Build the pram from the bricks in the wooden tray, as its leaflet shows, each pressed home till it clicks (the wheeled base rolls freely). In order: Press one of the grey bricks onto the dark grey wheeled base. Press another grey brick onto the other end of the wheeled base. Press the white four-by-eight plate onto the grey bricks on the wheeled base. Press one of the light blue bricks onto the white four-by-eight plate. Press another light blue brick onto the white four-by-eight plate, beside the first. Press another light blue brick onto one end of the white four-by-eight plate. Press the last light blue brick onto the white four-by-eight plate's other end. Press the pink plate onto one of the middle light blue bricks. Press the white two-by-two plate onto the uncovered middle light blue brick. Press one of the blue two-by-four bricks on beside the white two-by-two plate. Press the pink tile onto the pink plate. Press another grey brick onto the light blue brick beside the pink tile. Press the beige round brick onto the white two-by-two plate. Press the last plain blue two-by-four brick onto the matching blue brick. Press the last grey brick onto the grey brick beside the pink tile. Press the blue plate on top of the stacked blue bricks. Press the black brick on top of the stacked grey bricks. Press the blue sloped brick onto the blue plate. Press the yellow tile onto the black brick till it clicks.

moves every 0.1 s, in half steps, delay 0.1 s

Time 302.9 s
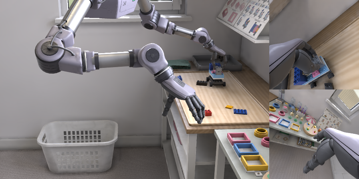C519 R538617522500600500595500469096t515488623i526605624m505606625r484606622l460602603e432569535 L626649768503600500400503501025t516475624i522434625m505435625r488457555l472460551e524576759

L493518496
L489524495
L488528494
Lt504460482m500521490
L487522498
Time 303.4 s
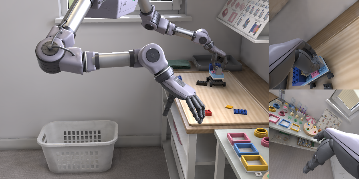C519 R538617523500600500595500469096t515488623i526605624m505606625r484606622l460602603e432569535 L626650767503600500400503502025t515475624i522435625m505435625r488457555l472460551e524577757

L493512501
L498500504
L500500504
hold
hold
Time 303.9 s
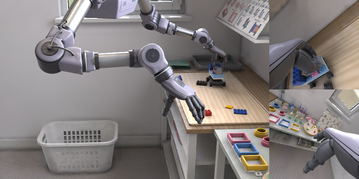C519 R538617522500600500595500469096t515488623i526605624m505606625r484606622l460602603e432569535 L626650768502600499400502501025t515475624i522435625m505435625r488457555l472460551e525576758

hold
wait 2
Lt502478494i499511497m500511496
Lt500501500i500501500m500501500
Li500499500m500499500
hold
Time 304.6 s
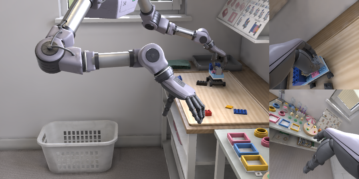C519 R538617522500600500595500469096t515488623i526605624m505606625r484606622l460602603e432569535 L626650768502600499400502501028t515477624i522434625m505434626r488457555l472460551e525576758

Lt500500499i500499500m500499500
hold
Lt500504500i500495500m500495500
L500500500t500507500i501491499m500491499r500502504l500502504
Lt500505501i501492500r500501505l501503505
Lt500502501i500496500m500496500r500501505l501502506
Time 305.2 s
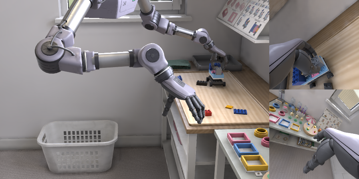C519 R538617522500600500595500469096t515488623i526605624m505606625r484606622l460602603e432569535 L626650768502600499400502501041t515482624i523426625m505426625r488458558l473461553e525576758

Lr500501506l500501504
Lt500499500i500501500l500500503
Lr500501504
Lt500499500r500501502
L500498500
hold
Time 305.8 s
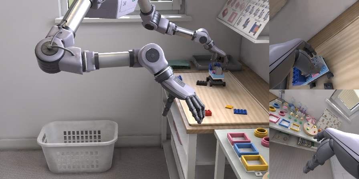C519 R538617522500600500595500469096t515488623i526605624m505606625r484606622l460602603e432569535 L626650768502600499400502501043t515482624i523424625m505424626r489460565l473462559e525576758

L500494500
L498486499
L500478500
L500472500
L500476500
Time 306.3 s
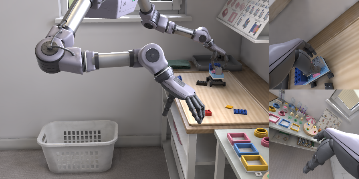C519 R537617522500600500595500469096t515488623i526605624m505606625r484606622l460602603e432569535 L626647768502600499400502501042t515482625i523424625m505424626r489460566l473462559e524574760

hold
hold
hold
hold
Lt500501500i500499501m500501499
Lt500507501i501492502m500510495
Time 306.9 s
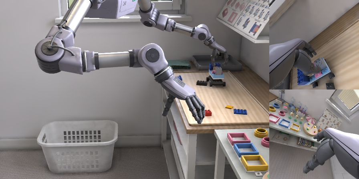C519 R538617522500600500595500469096t515488623i526605624m505606625r484606622l460602603e432569535 L626644768502600499400502501042t515482625i523424625m505424626r489460566l473462559e523572762

Lt500518501i502481501m500523480
Lt500525499i502477499m500529462
Lt500523497i502480497m500520457
Lm500509474
Lm500501489
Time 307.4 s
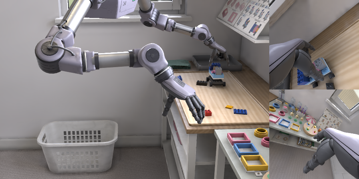C519 R538617522500600500595500469096t515488623i526605624m505606625r484606622l460602603e432569535 L626644768502600499400502501067t515508624i526398625m505456581r489460566l473462559e523572762

Lm500500496
hold
hold
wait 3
L502494479t500492501i499507501
L506490454t500489501i499510501
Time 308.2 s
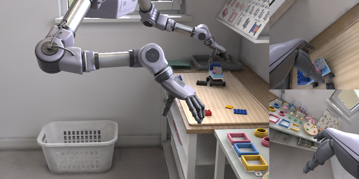C519 R538617522500600500595500469096t515488623i526605624m505606625r484606622l460602603e432569535 L626644768502600499400502501071t515512623i526395624m505456575r489460566l473462559e523572762

L506496427500502500500t500490501i499512501
L507502407t500492500i499506500
L508506392500502500500t500494500i499506500
L508508392t500490501i499508501m500500499
L509510390500502500500t500498500i500502500
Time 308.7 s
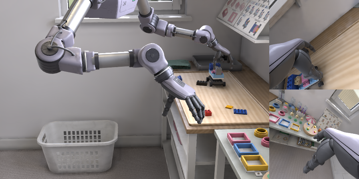C519 R537617522500600500595500469096t515488623i526605624m505606625r484606622l460602603e432569535 L627643748502600499400502502050t515498624i525409625m505456575r489460566l473462559e522581753

L510514393
L510516393500502500500
L510518393499502502500
L508520392499502502500
L509520395502502501500
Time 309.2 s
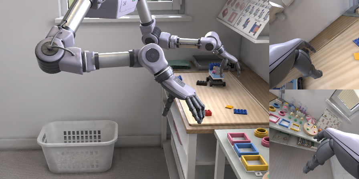C519 R537617522500600500595500469096t515488623i526605624m505606625r484606622l460602603e432569536 L630647718501600499400501504047t515496624i524411626m505456574r489460566l473462559e524595728

L507524394502502501500
L509526395500502500500
L508530396500502500500
L508534396500502500500
L508540405500502500500
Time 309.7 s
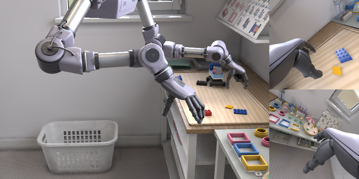C519 R538617522500600500595500469096t515488623i526605624m505606625r484606622l460602603e432569536 L632654690501600500400501506047t515496624i524411625m505456574r489460566l473462559e527599702

L506546418500502500500
L503542445
L501536471
L501522489
hold
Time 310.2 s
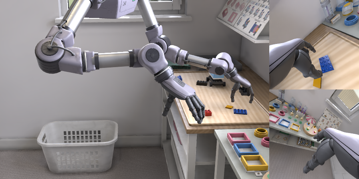C519 R537617522500600500595500469096t515488623i526605624m505606625r484606622l460602603e432569535 L633665671500600500400500507047t515496624i524411625m505456574r489460566l473462559e532596687

hold
hold
hold
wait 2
L498514499
L498528499
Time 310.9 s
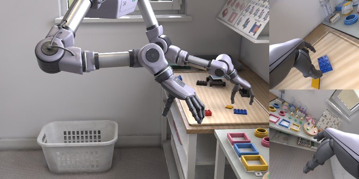C519 R538617522500600500595500469096t515488623i526605624m505606625r484606622l460602603e432569535 L633666671500600500400501507047t515496624i524411625m505456574r489460566l473462559e532596687

L498538499
L500538500
L500534500
L500526500
L500514500500500500500
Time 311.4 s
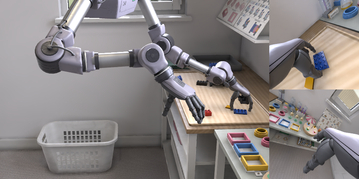C519 R537617522500600500595500469096t515488623i526605624m505606625r484606622l460602603e432569535 L633675671500600500400500507047t515496624i524411625m505456574r489460566l473462559e536595686

hold
hold
L497508501t500496496i500502495
L497512501t501493491i500506491
Lt501489487i500509487
L497508501t501488492i500505497
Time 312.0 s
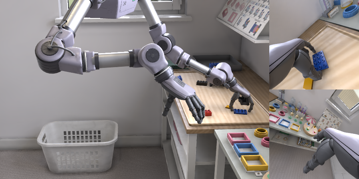C519 R538617522500600500595500469096t515488623i526605624m505606625r484606622l460602603e432569535 L633676671500600500400500507043t515494620i524416621m505456574r489460566l473462559e537594686

L500502500t500496503i500503503m500500499r500500499l500500499
Lt500495502i500506499m500500498r500500498l500500498
Lt500493498i500506496m500500497r500500497
Lt501491496i500506495m500500497l500499498
Lt500492497i499508497m500500497r500499498
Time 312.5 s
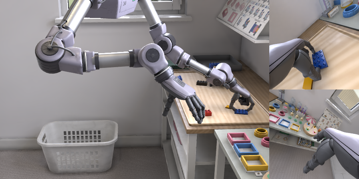C519 R538617522500600500595500469096t515488623i526605624m505606625r484606622l460602603e432569535 L633677671500600500400500507034t515488615i524420615m505456572r489460564l473462557e537594686

Lt500491499i499510498r500499498l500499498
Lm500500498r500499498
L497494501t501489498i499511497
L497486501
L498480499t501487498i499513497m500500499r500500499l500500499
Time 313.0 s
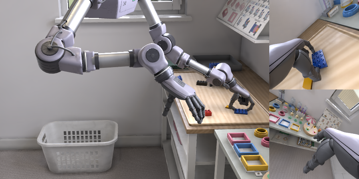C519 R538617522500600500595500469096t515488623i526605624m505606625r484606622l460602603e432569535 L633676671500600500400500507035t515488613i524420614m505456568r488459561l473461555e537594686

L501478498
L500476500t502486497i499514496m500500498r500500498l500500499
L502474501
L500484500t502484497i499516496r500499499l500499499
L500494500
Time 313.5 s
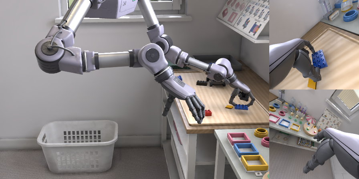C519 R538617522500600500595500469096t515488623i526605624m505606625r484606622l460602603e432569535 L633670671500600500400500507035t515488613i524420614m505456566r488459559l473461554e534596687

Lt502482497i499517495m500499499r500499499l500499499
hold
Lt502481496i499519494m500499499r500500499l500500499 B499501500
Lt502480495m500500499r500500499l500500499 B493508500
Lt502479495i498520493l500500499 B483518500
B473528500
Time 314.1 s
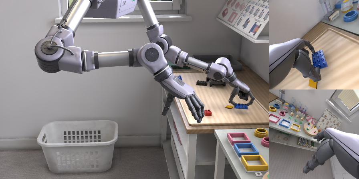C519 R537617524500600500595500469096t515488623i526605624m505606625r484606622l460602603e432569537 L632670672500600500400500507035t515488614i524420614m505455565r488458557l472460552e533596688

Lt502478495i498521493m500500499r500499499l500500499 B469532500
B472529500
B482519500
hold
hold
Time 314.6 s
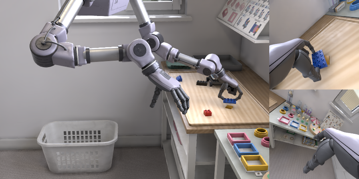C519 R528617542500600500595500469096t515488623i526605624m505606625r484606622l460602603e423569554 L624670691500600500400500507035t515488614i524420614m505455564r488457556l472460551e524596706

hold
hold
hold
hold
L501478507
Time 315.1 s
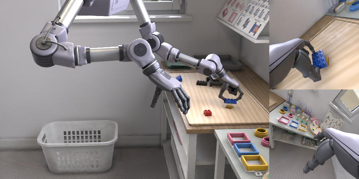C519 R529617541500600500595500469096t515488623i526605624m505606625r484606622l460602603e423569554 L624670689500600500400500507035t515488614i524420614m505455564r488457556l472460551e525596705

L500454518
L502438541500498500500
L501436565500496500500
L501440586500494500500
L500450597499494502500
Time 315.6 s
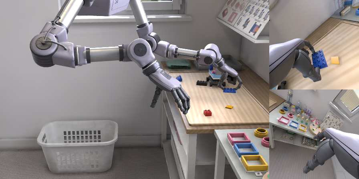C519 R529617541500600500595500469096t515488623i526605624m505606625r484606622l460602603e423569554 L624656700501600500400501505035t515488614i524420614m505455564r488457556l472460551e521598712

L501460599499492502500
L504464603500492500500
L501470604500494500500
L502474606502494501500
L502478606502492501500
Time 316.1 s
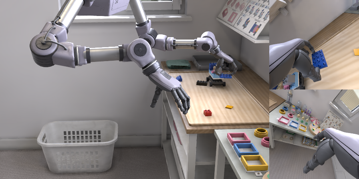C519 R529617541500600500595500469096t515488623i526605624m505606625r484606622l460602603e423569554 L625646728500600500400500499035t515488614i524420614m505455564r488457556l472460551e519597734

L502482606500492500500
L502484606500494500500
L501486608500494500500
L501490608500492500500t503478495m500500499
L501494608500492500500
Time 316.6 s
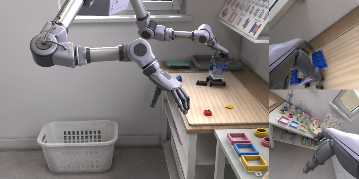C519 R529617541500600500595500469096t515488623i526605624m505606625r484606622l460602603e423569554 L625642757500600500400500492035t515488614i524420614m505455564r488457556l472460551e519589757

L502496606500492500500
L501498608500494500500
L500506601501494498500
L502512593501494498500
L501518568500494500500
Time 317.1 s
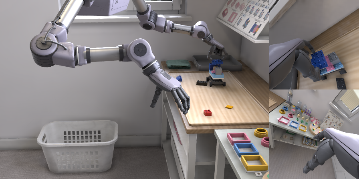C519 R529617541500600500595500469096t515488623i526605624m505606625r484606622l460602603e423569554 L626642785500600500401500486035t515487614i524420614m505455563r488457556l472460551e521578772

L501520543
L501514516
L500506504
Lt504478494
hold
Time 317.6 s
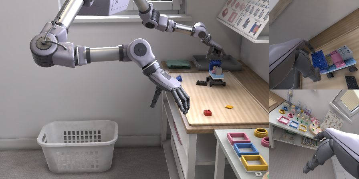C519 R529617541500600500595500469096t515488623i526605624m505606625r484606622l460602603e423569554 L626645793500600499401500484035t515488614i524420614m505455563r488457556l472460551e525576772

hold
hold
L501500498
hold
L501500498
hold
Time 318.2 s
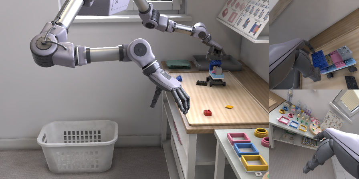C519 R529617541500600500595500469096t515488623i526605624m505606625r484606622l460602603e423569554 L626645793500600500401500484035t515488614i524420614m505455563r488457556l472460551e525577772

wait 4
L495478497
L487458491
L466448478496500500500
L444454465491500500500
L421482469488500501500
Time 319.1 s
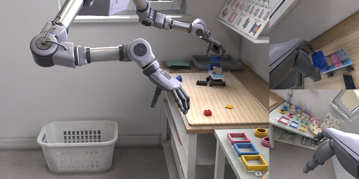C519 R529617541500600500595500469096t515488623i526605624m505606625r484606622l460602603e423569554 L623638790501600499401500483035t515488614i524420614m505455563r488457556l472460551e519573779

L412516484486500502500
L418546508486500502500
L431564530487502500500
L448580541488500501500
L462586544493500501500
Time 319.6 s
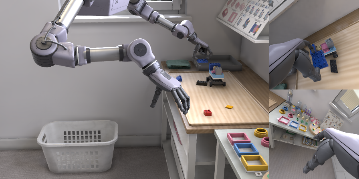C519 R529617541500600500595500469096t515488623i526605624m505606625r484606622l460602603e423569554 L602644789500599489401498484035t515488614i524420614m505455563r488457556l472460551e504561792

L473592536496500500500
L482592527497500501500
L490584515
L496566507500500500500
L498546504
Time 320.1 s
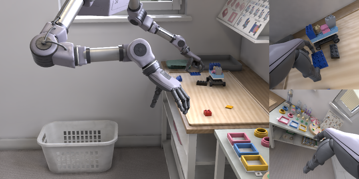C519 R529617541500600500595500469096t515488623i526605624m505606625r484606622l460602603e423569554 L595667797500599483401497484035t515488614i524420614m505455563r488457556l472460551e506575781

L499532502
L502522501
L502518501
L500512500
L498508499
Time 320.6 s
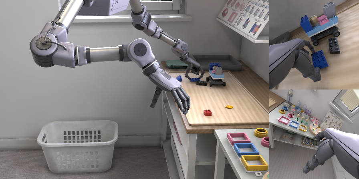C519 R529617541500600500595500469096t515488623i526605624m505606625r484606622l460602603e423569554 L595676797500599484401497484035t515488614i524420614m505455563r488457556l472460551e512580774

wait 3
Lt502488498i499511498
Lt499500500i500501500
Lt500501501i500499501
Lt500501502i500499502
Lt500502503i500498503
